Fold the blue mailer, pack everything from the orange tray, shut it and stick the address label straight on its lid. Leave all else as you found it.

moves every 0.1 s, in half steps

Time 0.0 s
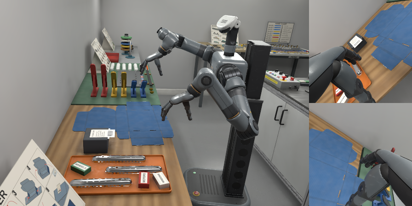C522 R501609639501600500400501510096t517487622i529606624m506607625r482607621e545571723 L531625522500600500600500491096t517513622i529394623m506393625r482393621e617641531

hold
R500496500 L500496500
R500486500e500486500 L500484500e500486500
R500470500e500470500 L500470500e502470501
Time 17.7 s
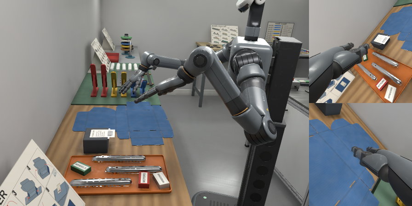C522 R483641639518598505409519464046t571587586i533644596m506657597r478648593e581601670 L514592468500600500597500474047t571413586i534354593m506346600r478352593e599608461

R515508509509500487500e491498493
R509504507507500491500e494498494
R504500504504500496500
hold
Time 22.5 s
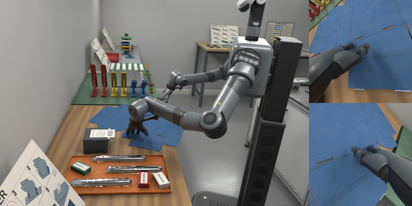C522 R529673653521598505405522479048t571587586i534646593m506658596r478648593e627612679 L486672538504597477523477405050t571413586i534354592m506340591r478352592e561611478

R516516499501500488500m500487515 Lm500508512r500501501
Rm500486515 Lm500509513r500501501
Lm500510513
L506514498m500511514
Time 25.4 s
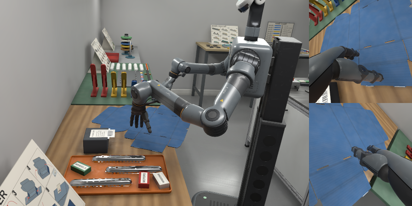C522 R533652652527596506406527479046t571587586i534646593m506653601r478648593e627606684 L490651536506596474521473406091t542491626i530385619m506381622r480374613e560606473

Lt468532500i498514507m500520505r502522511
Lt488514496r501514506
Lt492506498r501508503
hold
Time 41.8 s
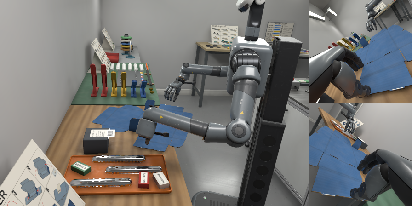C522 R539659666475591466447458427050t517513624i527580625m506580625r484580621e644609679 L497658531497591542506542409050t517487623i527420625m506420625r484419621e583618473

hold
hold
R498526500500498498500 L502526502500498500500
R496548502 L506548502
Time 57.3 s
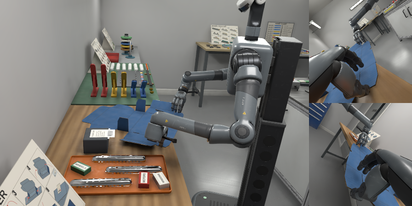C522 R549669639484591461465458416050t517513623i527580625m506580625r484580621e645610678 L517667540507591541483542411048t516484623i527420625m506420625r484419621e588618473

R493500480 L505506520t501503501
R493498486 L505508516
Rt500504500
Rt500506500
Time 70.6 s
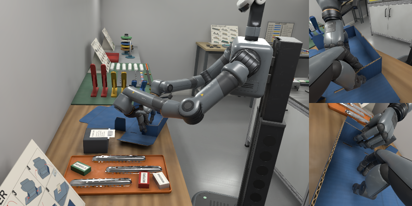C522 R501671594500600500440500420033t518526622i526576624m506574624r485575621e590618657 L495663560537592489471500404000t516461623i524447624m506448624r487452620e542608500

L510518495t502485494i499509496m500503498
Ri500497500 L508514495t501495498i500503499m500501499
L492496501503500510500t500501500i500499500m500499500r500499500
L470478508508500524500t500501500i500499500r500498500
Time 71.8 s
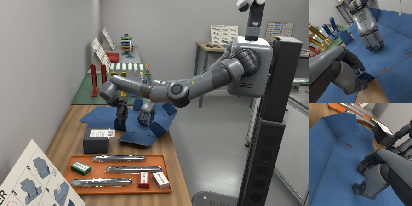C522 R500671594500600500440500420033t517525622i526576624m506574624r485575621e590618657 L463656569505600498471500404023t516473624i525433625m506433625r486434621e530596515

hold
Rt499496501 Lt501501500
hold
hold
L498504502
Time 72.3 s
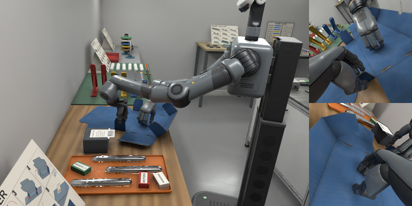C522 R500671594500600500440500420033t517525623i526576624m506574624r485575621e590618657 L463656569505600498471500404024t517473624i525433625m506433625r486433621e531596515

hold
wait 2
Lt500495500i499506500m500505500r500505500
hold
Lt500495500i499506500m500505500r501506500
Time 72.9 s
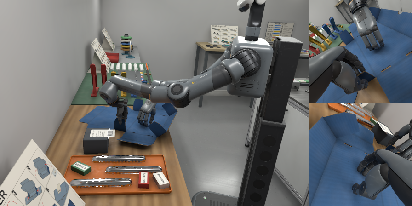C522 R500671594500600500440500420033t517525623i526576624m506574624r485575621e590618657 L463656569505600498471500404016t517470624i525437625m506437625r486437621e531597515

Lt500495500i499507500m500505500r501506500
Lt500496500i499506500m500505500r501506500
Lt500496500i499507499m500505500r501506500
Lt500495500i499506499m500505500r501506500
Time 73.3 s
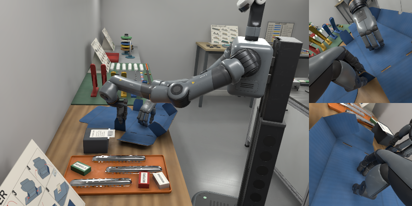C522 R500671594500600500440500420033t517525623i526576624m506574624r485575621e590618657 L463656569505600498471500404005t517465624i524445625m506443625r487444621e531597515

Lt500495500m500505500
L504502500502500506500t500497499m500501499r500505499
L514500499507500518500t501488495i499507497m500502498
L522498497510500529500t502480491i499511494m500504497r500504498
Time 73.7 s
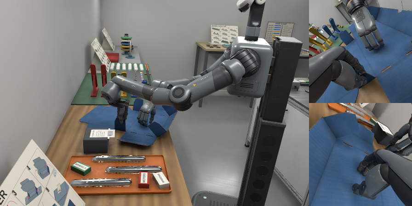C522 R500671594500600500440500420033t517525623i526576624m506574624r485575621e590618657 L463656569501600499471500404001t517464624i524447625m506446624r487448621e533600510

L526498494510500533500t503477490i499512494
L528498494512500535500i499513494m500504498
L530500494512500535500t504479492
Rt500496501 L532502494510498533500m500505498e562528436
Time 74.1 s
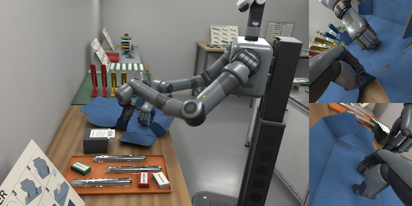C522 R501671594501600500440500420033t517525623i526575624m506574624r485575621e590618657 L469656568473596508471500404000t516462623i524447624m506447623r487448621e545609495

L534504494510498531500
L534508494510500525500
L534512492507500518500
L532516492502500506500
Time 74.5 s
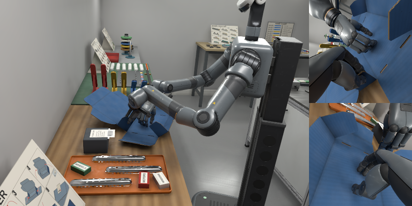C522 R501671594501600500441501420033t518524623i526574624m506574624r485575621e590618657 L475656567454588514471500404000t516462623i524448624m506447624r487448621e557614485

L530520492498500494500
L530524492495500484500
L528530492495500480500t506478491i499512495r500503499
L524534492495500480500
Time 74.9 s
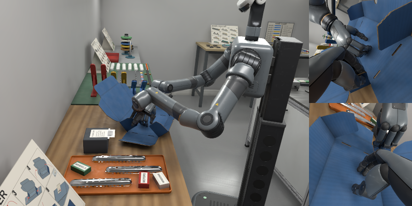C522 R501671594501600500441501420033t518524623i526574624m506574624r485575621e590618657 L480659565459591512471500404000t514462623i524448624m506448623r487448621e559614483

L520536493493500480500
L516536495493500482500t508478491m500503499
L512534495495500484500
L508530495497500488500
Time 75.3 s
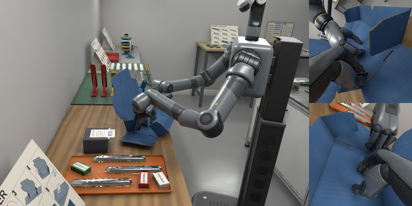C522 R501671594501600500440501420033t518524623i526574624m506574624r485575621e590618657 L484663564468594509471500404000t515462623i524448624m506448623r487448621e558614484

L504526498
L502522498
hold
hold
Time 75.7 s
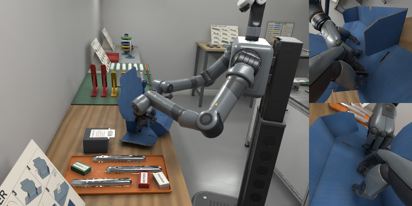C522 R501671594501600500440501420033t518524623i526574624m506574624r485575621e590618657 L485666564470595509471500404000t516462623i524448624m506447623r487448621e559614484

hold
R509488515 L498516498
R516454523502498500500 L498520498
R518424527500494504500t499497500e516490533 L498522498
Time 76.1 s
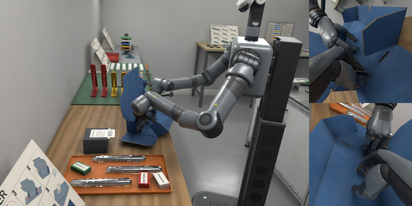C522 R503666596501600501441501419035t518521624i526574624m506574624r485575621e591617660 L485667564471595509470500404000t517461623i524448624m506447623r487448621e559615484

R522420535502492506500 L498522496
R523442537503490516500i500501500 L498520496
R519468537502488528500 L498520496
R519484541502486532500 L496518498
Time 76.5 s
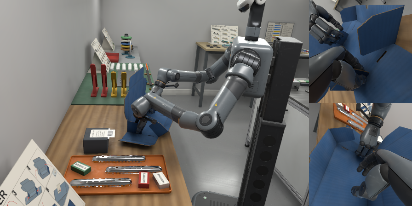C522 R507653604488599502447495415038t517519623i526574624m506574624r485575621e599615669 L486669564471595509470500404000t518461623i524448625m506447623r487448621e559615485

R519488545502484534500
R517492545502484534500
R517494547502486534500
R517494547504486534500 Lt505479491i499513494m500505498
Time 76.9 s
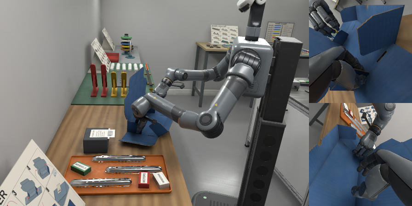C522 R511650613463593501459484410038t517519623i526574624m506574624r485575621e614613677 L486669564471595509471500404000t518461623i524448624m506447623r487448621e559615485

R517496547504484534500
R517496547502484532500
R517496547502486532500
R517500543502484534500
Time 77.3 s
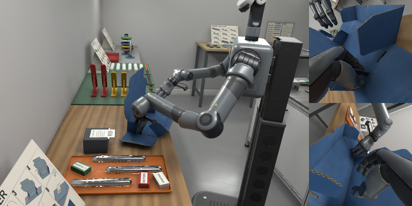C522 R515648623441580497475478406038t517519623i526574624m506574624r485575621e626605685 L486669564471595509471500404000t518461623i524448624m506447623r487448621e559615485

R519506539502484534500
R525514536504488534500e534444530
R532526532508492534500e543468511
R538544522512496533500e559514484
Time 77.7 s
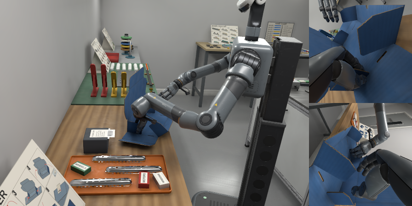C522 R520650631422563494489477403038t517519623i526574624m506574624r485575621e635595691 L486669564471595509471500404000t518461623i524448624m506447623r487448621e559615485

R539560511512500529500
R528570506507500518500
R510566505 Lt504480492
R490542505502500502500
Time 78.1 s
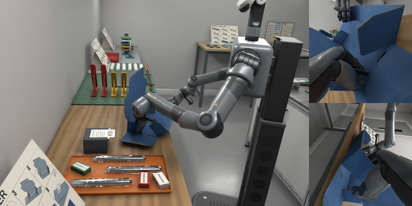C522 R526663633414551496493481402038t517519623i526574624m506574624r485575621e646607680 L486669564471595509471500404000t518461623i524448624m506448623r487448621e559615485

R478516505
R472502504i500499500
R468500504e470500508
R466502504
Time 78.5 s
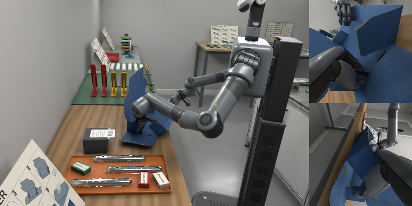C522 R522664634414551497493481402038t517519623i526574624m506574624r485575621e642609680 L485669564471595509471500404000t518461623i524448624m506448623r487448621e559615485

R464504502
R464508502
R462512503i500501500
R462518503
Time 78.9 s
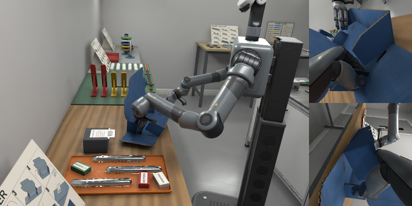C522 R516664634414552496493481402037t517519623i526574624m506574624r485575621e636610680 L485669564471595509471500404000t518461623i524448624m506448623r487448621e559615485

R464520504
R468522506
R474524506502500504500
R486522501
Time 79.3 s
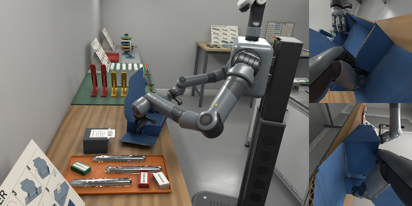C522 R509665635415553496492480402038t517519623i526574624m506574624r485575621e630612679 L485669564471595509471500404000t518461623i524448624m506448623r487448621e559615485

R496518498
hold
hold
Rt500505500i500496500m500496500r501494500
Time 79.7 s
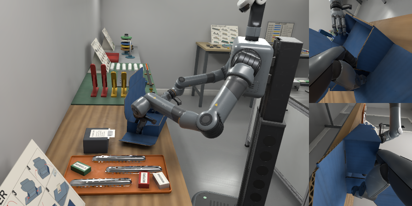C522 R508665635416553496492480402038t517520623i526574624m506574624r485574621e629612679 L485669564471595509471500404000t518461623i524448624m506448623r487448621e559615485

hold
Ri500496500m500496500r501494500
Rt500504500i500496500m500496500r501494500
Ri500496500m500496500r501494500
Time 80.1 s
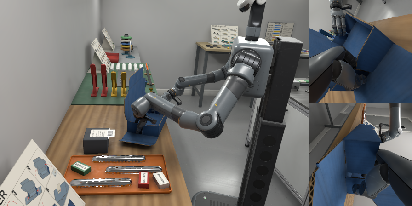C522 R508665635416553496492480402026t517525623i526569624m506568624r486566621e629612679 L485669564471595509471500404000t518461623i524448624m506448623r487448621e559615485

Rt500503500i500501500m500496500r501494500 Lt503480492
Rt500504500m500496500r501494500
Rm500496500r501494499
Rt500504500m500496500r501494499
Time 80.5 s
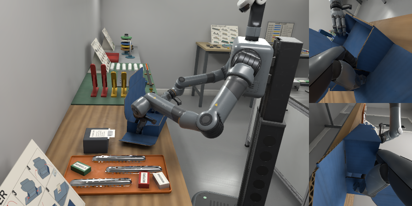C522 R508665635416553496492480402021t517529623i526570624m506563624r486558621e629612679 L485669564471595509471500404000t518461623i524448624m506448623r487448621e559615485

Rt500504500m500496500r501494500
Rt500504500m500496500
Rt500504500m500496500r500496500
Rt500499500m500495500r500499499
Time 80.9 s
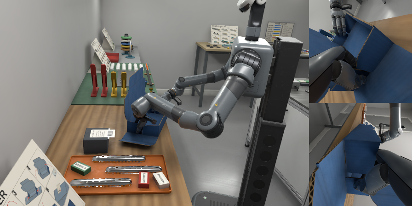C522 R508665635416553496492480402015t517532624i526570624m506558624r487554622e629612679 L485669564471595509471500404000t517461623i524448624m506448623r487448621e559615485

Rm500495500
Rm500495500
Rt500502500m500501500r500504500
Rt501508498i500497499m500500499
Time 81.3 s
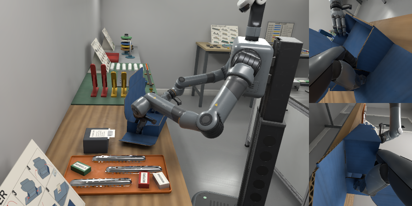C522 R508665635416553496492480402014t517531624i526570624m506554624r487555621e629612679 L485669564471595509471500404000t517461623i524448624m506448623r487448621e559615485

Rt501514496i499494499m500499499
Rt501515495i499492498m500497498r500500499
Rt501511496m500496498r500498499
Ri500497500m500493497r500497499
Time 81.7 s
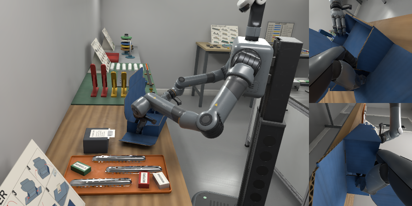C522 R508665635416554496492480402003t517539622i525562623m506555624r486558621e629612679 L485669564471595509471500404000t517461623i524448624m506448623r487448621e559615485

Rt501509497i500501501
hold
Ri500499500m500492497r500497499
Rt501510497
Lt501490497i499507498m500502499r500502499
Rm500492496r500497499 Lt501500500i500501500m500501500r500501500
Lt500501500i500499500m500499500r500499500
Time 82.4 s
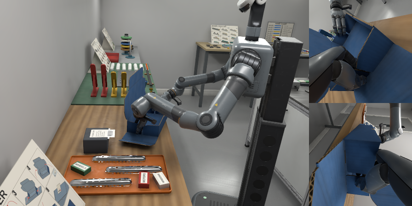C522 R508665635416553496492480402002t517539622i525562623m506555625r486558621e629612679 L485669564471595509471500404000t517464624i524448625m506447623r487448621e559615485

Lt500501500i500498500m500498500r500498500
Lt500501499i500497500m500497500r500497500
Lt500501499i500496500m500497500r500497500
Lt500508500i501486501m500491501r499492499
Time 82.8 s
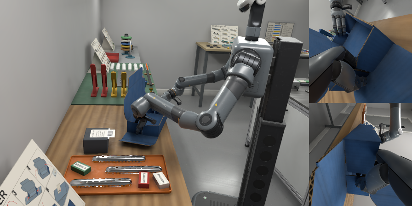C522 R508665635415553496492481402002t517539622i525562623m506555625r486558621e629612679 L485669564471595509471501404004t517466623i524446623m506444623r487445621e559615485

Rm500491496 L498514496498500498500t500512500i502482500m500489501r499487500
Lt500508501i502480501r499491500
Lt500504501i502481502r499494500
Li501485502m500498500r500498500
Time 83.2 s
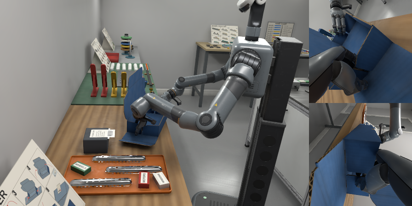C522 R508665635415553496492481402002t517539622i525562623m506555625r486558621e629612679 L485669563471595509471500404023t517473623i525434622m506434624r486434621e559615485

Li501488502
L500494504494498496500i501490502
L500460504485492493500t500499500i501489502
Rt502512496i500498499m500494497r500498499 L500426502485490489500t500494499i500501501m500501500
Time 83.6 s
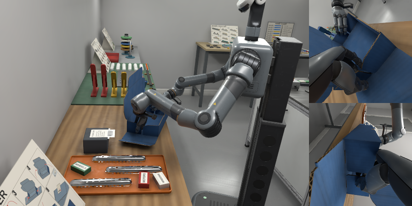C522 R508665635415553496492481402002t517540622i525562623m506555625r486558621e629612679 L486663563475597502475495403029t517473624i526422625m506433624r486433621e557614485

L502406496489492483500t501487497i499510499m500503499
L503410484496496476500t500501500i500501500m500500501
L500426468508500471500i500503500m500499501
L494452448520500475500i500503500
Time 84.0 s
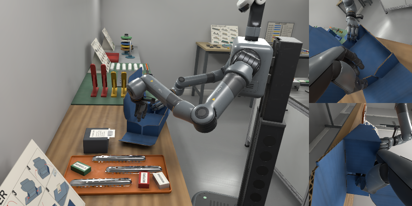C522 R508665635415553496492481402001t517541622i525560622m506556625r486559621e629612679 L487647560489599501477499403023t517470623i526427625m506434625r486433621e552608482

L487478429529496480500m500499500
L484498415533494484500t500499500i500501500m500500499
L480508411535492486500t500501500i500502500
L478510409535492486500
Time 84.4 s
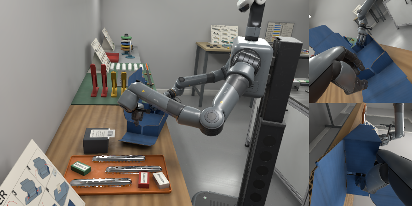C522 R507665635415553496492481402001t517541622i525560622m506556625r486559621e629612679 L485644541501596528483528405023t517473623i525432624m506433624r486433621e558608476

L478512409533492486500
L485510429525494490500
L492506468512498495500
hold
